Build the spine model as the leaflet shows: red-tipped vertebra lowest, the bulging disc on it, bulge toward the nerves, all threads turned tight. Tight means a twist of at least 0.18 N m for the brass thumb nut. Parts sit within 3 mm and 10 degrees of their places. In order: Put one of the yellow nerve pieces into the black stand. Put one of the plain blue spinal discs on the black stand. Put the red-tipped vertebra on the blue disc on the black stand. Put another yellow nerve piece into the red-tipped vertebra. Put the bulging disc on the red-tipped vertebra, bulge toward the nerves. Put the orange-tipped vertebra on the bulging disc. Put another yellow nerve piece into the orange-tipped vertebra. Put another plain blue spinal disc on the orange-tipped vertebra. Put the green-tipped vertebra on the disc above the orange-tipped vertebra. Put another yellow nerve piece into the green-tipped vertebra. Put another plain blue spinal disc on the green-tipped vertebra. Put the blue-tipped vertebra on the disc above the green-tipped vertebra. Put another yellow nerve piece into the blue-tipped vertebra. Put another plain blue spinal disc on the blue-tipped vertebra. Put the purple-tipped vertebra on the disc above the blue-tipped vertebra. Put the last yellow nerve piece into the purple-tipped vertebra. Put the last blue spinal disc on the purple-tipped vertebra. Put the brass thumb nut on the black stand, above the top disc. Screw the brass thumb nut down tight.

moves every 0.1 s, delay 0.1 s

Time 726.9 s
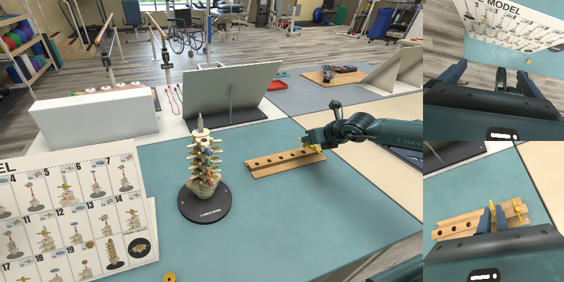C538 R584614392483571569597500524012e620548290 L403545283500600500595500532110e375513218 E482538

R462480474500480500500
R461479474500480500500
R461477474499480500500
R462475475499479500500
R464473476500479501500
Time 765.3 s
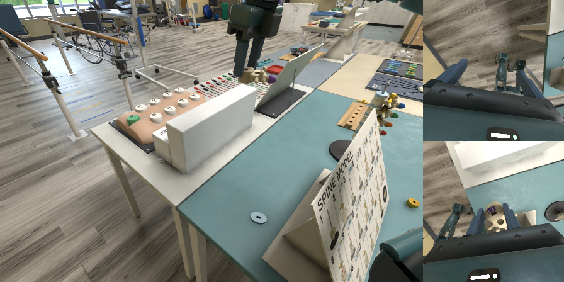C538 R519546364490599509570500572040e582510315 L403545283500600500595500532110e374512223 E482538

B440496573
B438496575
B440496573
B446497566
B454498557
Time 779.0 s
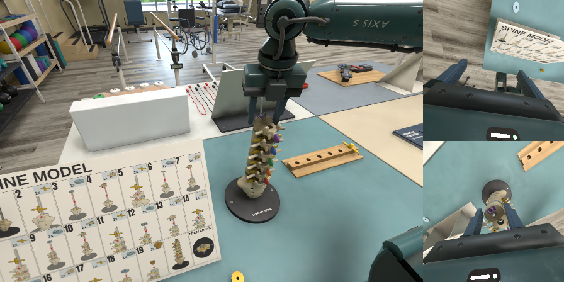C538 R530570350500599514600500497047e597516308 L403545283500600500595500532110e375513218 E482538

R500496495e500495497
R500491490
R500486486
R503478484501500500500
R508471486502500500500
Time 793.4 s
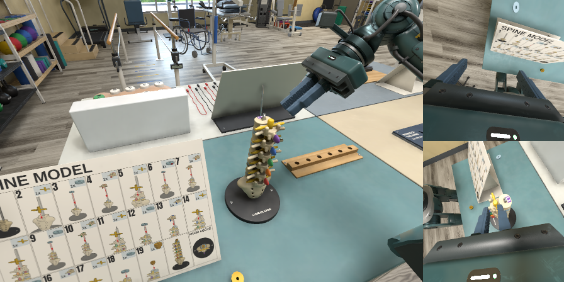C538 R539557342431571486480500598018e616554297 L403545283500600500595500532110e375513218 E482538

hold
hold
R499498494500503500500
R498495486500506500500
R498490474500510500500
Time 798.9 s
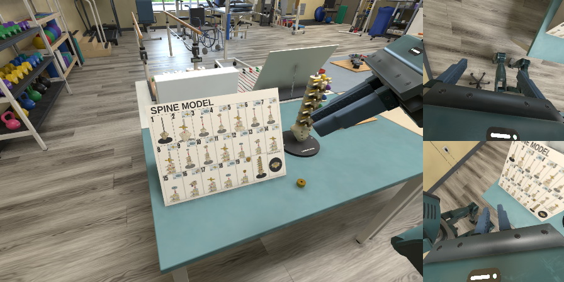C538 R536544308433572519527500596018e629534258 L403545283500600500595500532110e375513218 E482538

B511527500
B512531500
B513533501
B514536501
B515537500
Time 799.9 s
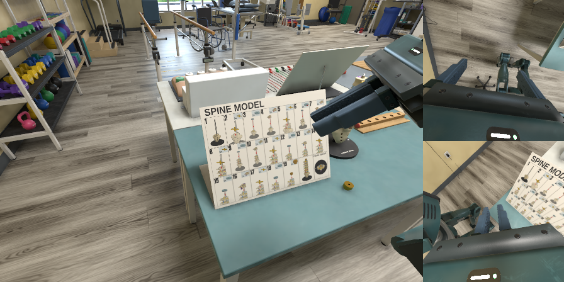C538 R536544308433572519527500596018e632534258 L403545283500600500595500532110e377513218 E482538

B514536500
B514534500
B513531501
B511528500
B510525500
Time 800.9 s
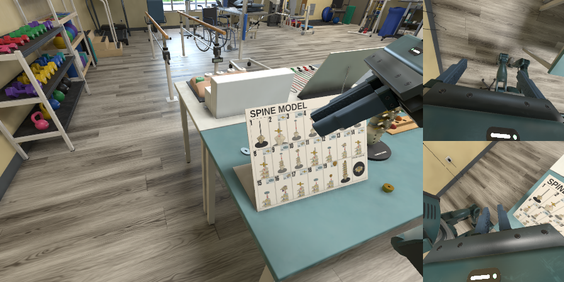C538 R536544308433572519527500596018e630534258 L404545283501600500595500532110e375513218 E482538

B508503500
B518507500
B530513501
B540518501
B549522500
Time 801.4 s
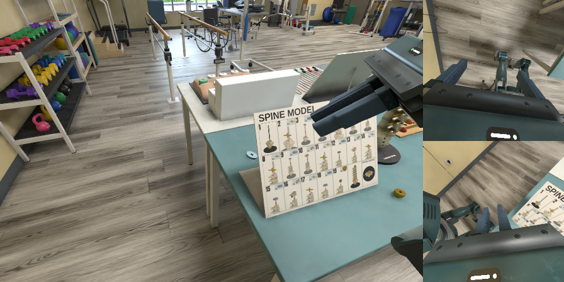C538 R536544308433572519527500596018e631534256 L403545283500600500595500532110e376513217 E482538

B556525500
B560526500
B562527501
B561527501
B558525500
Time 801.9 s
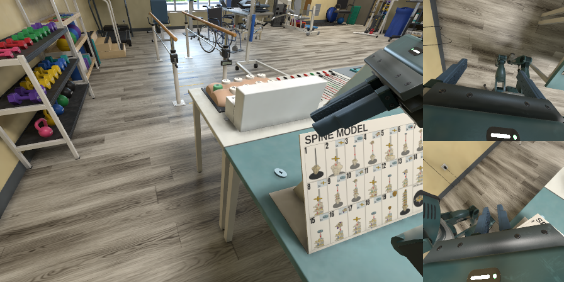C538 R536544308433572519527500596018e632534255 L403545283500600500595500532110e377513215 E482538

B553523500
B546520500
B537516501
B526511500
B514506500
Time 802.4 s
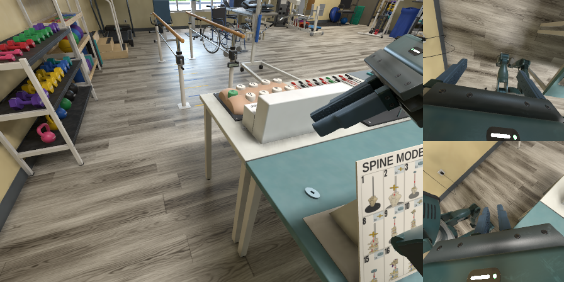C538 R536544308433572519527500596018e631534256 L404545283501600500595499532110e376513217 E482538

B507501500
B510496500
B522491500
B537486501
B548482501
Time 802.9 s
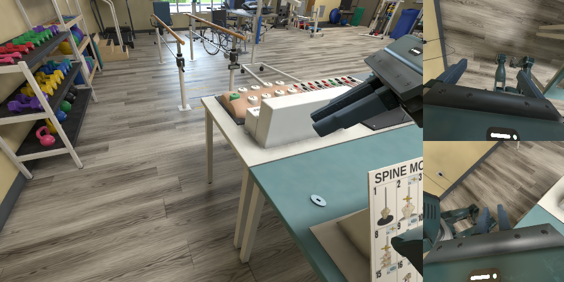C538 R536544308433572519527500596018e629534257 L403545283500600500595499532110e375513217 E482538

B556478501
B560477501
B561476502
B558478501
B552480501
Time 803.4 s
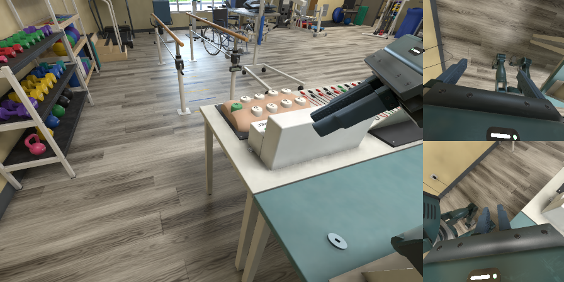C538 R536544308433572519527500596018e630534254 L404545283500600500595500532110e375513214 E482538

B544483501
B532487501
B519492500
B507497500
hold
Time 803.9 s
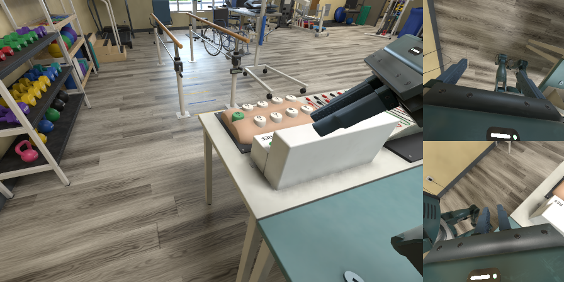C538 R536544308433572519527500596018e630534257 L403545283500600500595500532110e375513217 E482538

hold
hold
hold
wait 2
E496501
E479506
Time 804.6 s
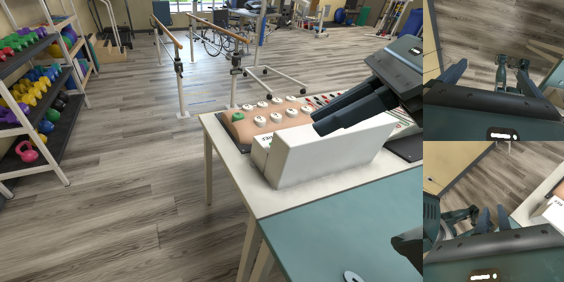C538 R536544308433572519527500596018e630534258 L403545283500600500595500532110e375513218 E482538

E450515
E415525
E384535
E362541
E354543
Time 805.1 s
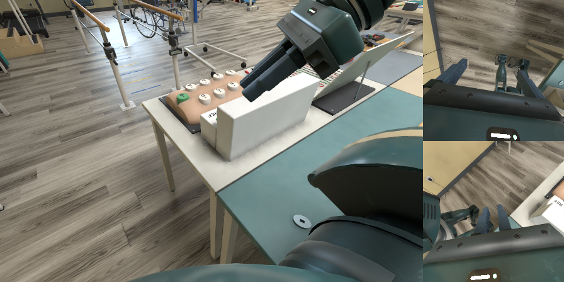C544 R506542316431572494492500600018e611532302 L390542246500600500578500563110e387511175 E461544

E360541
E381535
E413526
E449515
hold
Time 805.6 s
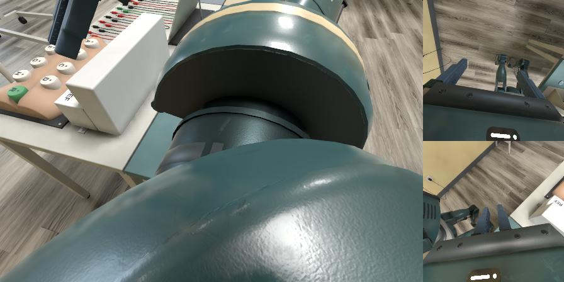C555 R453538304448572454434500575018e546528355 L402539178500600500525500597110e441507119 E425555

hold
hold
hold
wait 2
R502502506500498500500
R504506514500495500500
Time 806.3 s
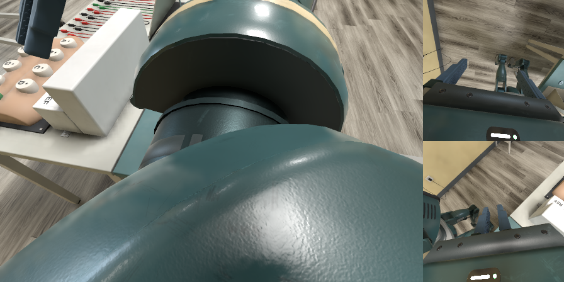C556 R449538301450572451430500572018e539528357 L405538173500600500520500598110e447507116 E422556

R506511527500491500500
R509515537500487500500
R511518545501485499500
R512519548501484499500
R511521547501483500500
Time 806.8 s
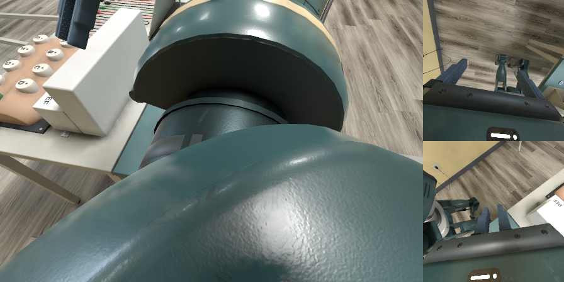C556 R453544316460572443419500558018e545529354 L405538173500600500520500598110e447507116 E422556

R509524543501483500540
R507531533501483499540
R506539522501483499540
R511545509501483499532
R517547500501483499500
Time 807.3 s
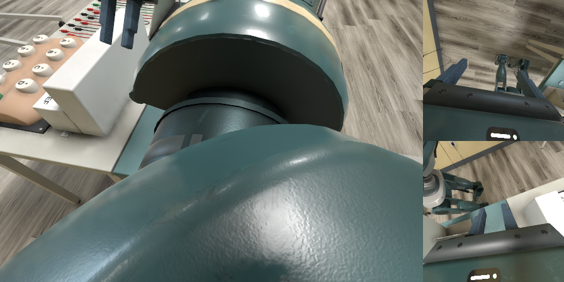C556 R457558335478572434405500531039e541530356 L405538173500600500520500598110e447507116 E422556

R522548495501483500500
R524548493501483500500
R525548492501482500500
R525548492501482500500
R525547493500483500500
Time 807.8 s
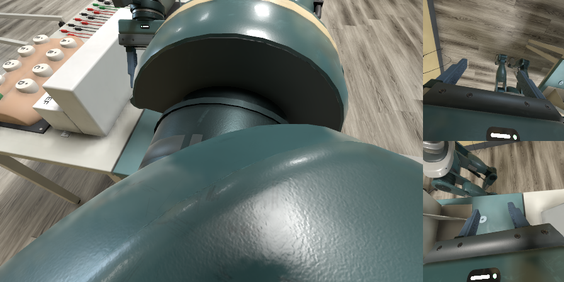C556 R467580334497572431400500504062e541530357 L405538173500600500520500598110e447507116 E422556

R525547493500483500500
R525547493501483500500
R525547493501483500500
R523545493501484500500
R521542494501485500500
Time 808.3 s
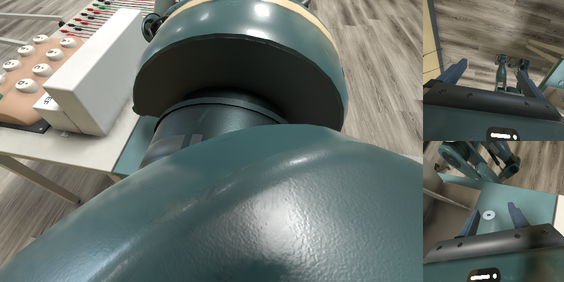C556 R480605330518573434404500473062e535531359 L405538173500600500520500598110e447507116 E422556

R516531496501489500500
R510520497501493500500
R505509499501496500500
hold
R500500500500500500500
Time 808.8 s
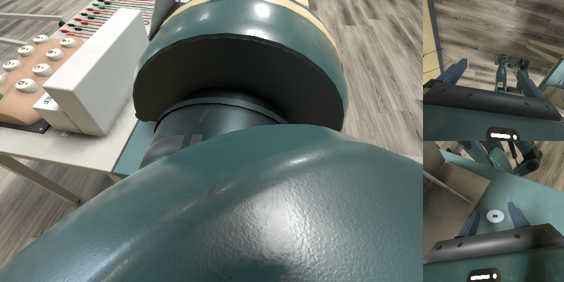C556 R488622327531573439411500454062e530535362 L405538173500600500520500598110e447507116 E422556

hold
hold
R499502501500503500500
R499505501500506500500
R499510501500509500500
R499514501500510500491
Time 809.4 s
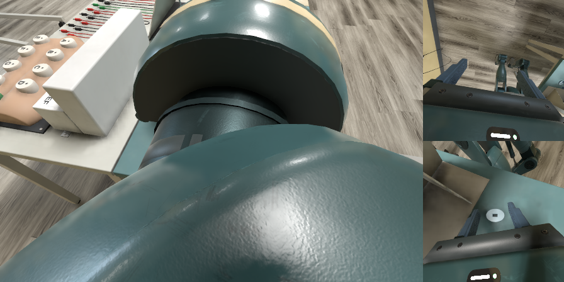C556 R488623328528573438409500459062e530535362 L405538173500600500520500598110e447507116 E422556

R499514501500507500500
R499510500
R500505500
hold
hold
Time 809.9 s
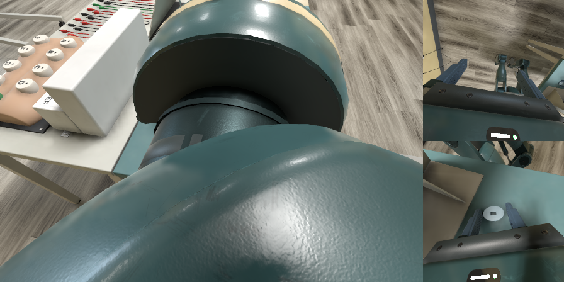C556 R488628328523573436406500466053e529536362 L405538173500600500520500598110e447507116 E422556

R500500500500500500479
hold
hold
hold
hold
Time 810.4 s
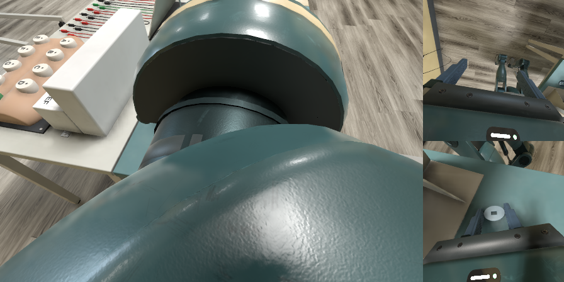C556 R488628328523573436406500466044e529536362 L405538173500600500520500598110e447507116 E422556

hold
R500496500
R500491500e507499498
R499483500500501500500
R497475498500502500500
R495465494500505500500
R492459490500508500500
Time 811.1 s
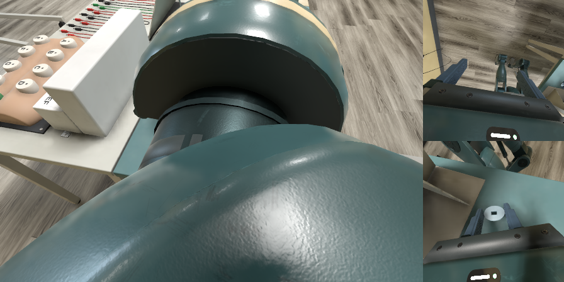C556 R487622328522573436405500468044e533534360 L405538173500600500520500598110e447507116 E422556

R488454488499511500500
R486452485499513500500
R485450484499514500500
R484450484499514500500e523493486
R484450484499514500500e520496487
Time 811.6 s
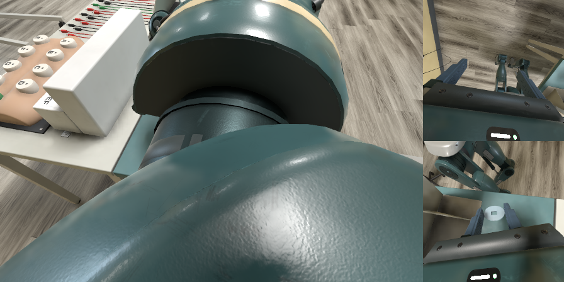C556 R482598321509574433401500487044e544527354 L405539173500600500520500598110e447507116 E422556

R484450484499515500500e517497488
R484450484499515500500
R484451484499514500500
R484450484499514500500
R484450484499514500500
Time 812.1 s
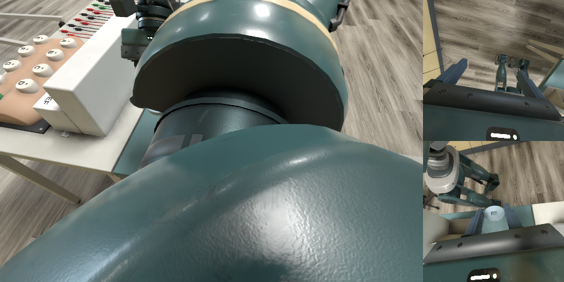C556 R473573313492574433401500512044e552525348 L405538173500600500520500598110e447507116 E422556

R484449484499514501500
R484450484499514501500
R485453485499514500500
R486458487499512500500
R489468490499509501500
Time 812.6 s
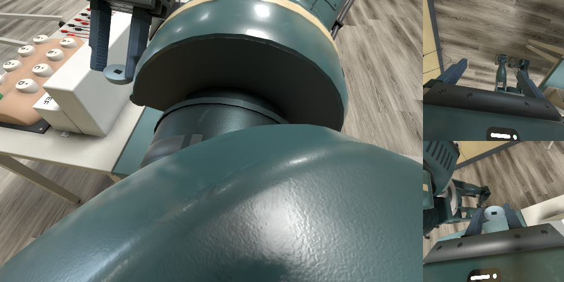C556 R466547305476574437407500536044e552524349 L405538173500600500520500598110e447507116 E422556

R493479494499506501500
R496490497
hold
R499500500499500500500
hold
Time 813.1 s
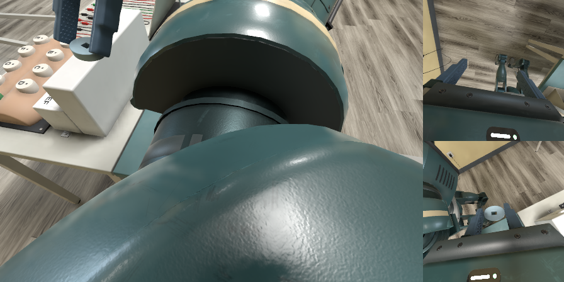C556 R463538302470573439411500545044e549522351 L405538173500600500520500598110e447507116 E422556

hold
B499500500
B493503500
B481507500
B467512500
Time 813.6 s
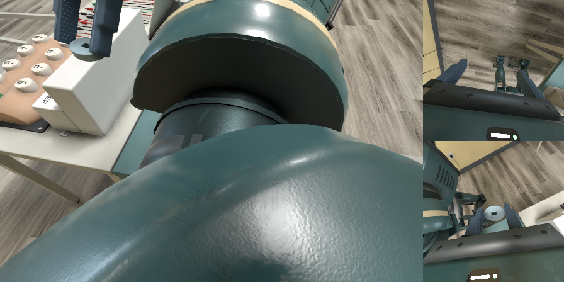C556 R463538302470573439411501545044e549523351 L405539173501600500520500598110e447506116 E422556

B455516500
B447519500
B442521500
B440522500
B441522499
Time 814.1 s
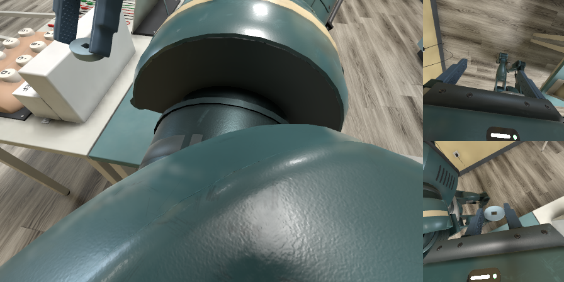C556 R463538302470573439411500545044e546523352 L405538173500600500520500598110e444507118 E422556

B446519499
B454516500
B465512500
B478508500
B491503500
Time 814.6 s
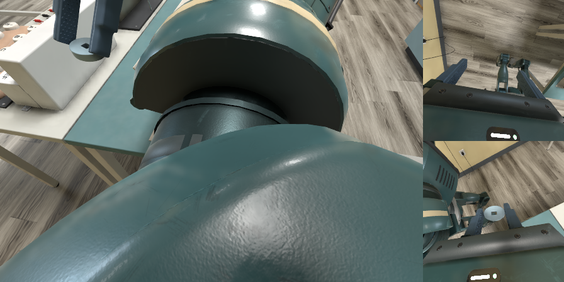C556 R463538302469573439411500545044e547523351 L405538173500600501520499598110e446507117 E422556

B493498500
B485492500
B471487500
B460483500
B451480500
